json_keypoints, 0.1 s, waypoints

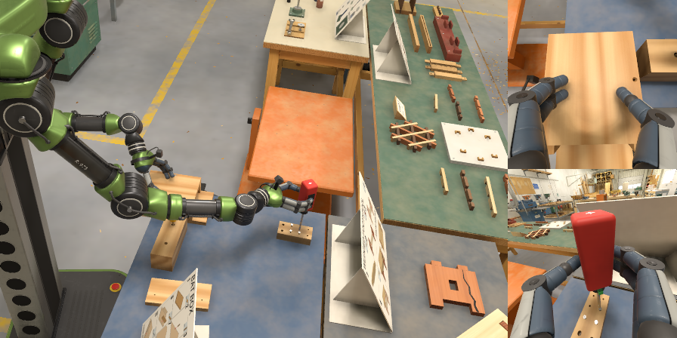R 833 -62 987, 98 12 -15, 12 -99 0, 36, tips 0 -23 143, 12 29 147, -12 30 148. L 370 113 881, 61 -13 -78, -30 -95 -8, 70, tips 0 44 145, 12 -43 147, -12 -43 146. Base. Camera 454 -1262 2108, 13 76 -64, 99 -9 9
{"right": {"points": [715.7, -76.6, 1005.0, 830.1, -34.7, 986.7, 836.8, -90.1, 986.6], "thumb": [0.0, -23.1, 142.9], "index": [11.5, 29.2, 147.4], "middle": [-11.5, 30.1, 147.6]}, "left": {"points": [297.1, 128.7, 975.1, 356.8, 70.5, 877.8, 383.7, 156.1, 884.6], "thumb": [0.0, 44.2, 145.4], "index": [11.5, -42.7, 146.7], "middle": [-11.5, -43.2, 146.5]}, "base": [0.0, 0.0, 0.000]}

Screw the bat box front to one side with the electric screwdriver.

{"right": {"points": [716.9, -76.9, 995.2, 832.1, -41.9, 976.9, 837.1, -83.6, 976.8], "thumb": [0.0, 7.4, 128.5], "index": [11.5, -1.6, 136.2], "middle": [-11.5, -1.3, 136.3]}, "left": {"points": [298.6, 129.4, 966.2, 359.5, 78.5, 868.7, 382.4, 149.8, 874.7], "thumb": [0.0, 41.4, 145.7], "index": [11.5, -42.6, 146.6], "middle": [-11.5, -38.2, 146.5]}, "base": [0.0, -0.2, 0.000]}
